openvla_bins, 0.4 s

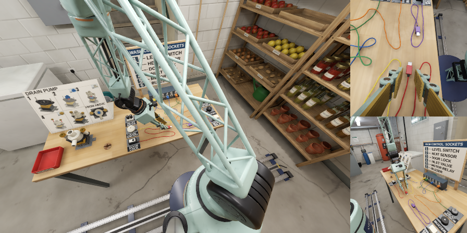R -78 56 813, 47 43 77, 23 79 -58, 33. Camera 744, 0 -59 -81

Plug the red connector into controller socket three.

137 136 142 128 128 128 48
